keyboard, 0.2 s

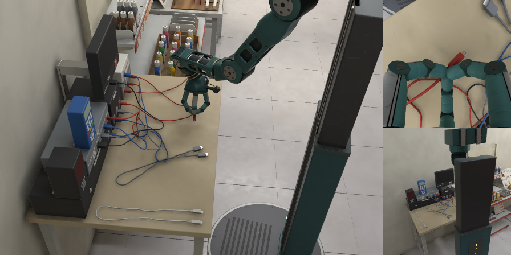R 24 1174 1308, -7 91 -42, -89 -24 -38, 0, tips 0 -9 137, 7 4 133, -7 4 137. Base. Camera 1220, 1 69 72, 100 -1 0

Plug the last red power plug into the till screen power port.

> a30 r17 w25 i3 e13 j3 x1 middle 1 0 0
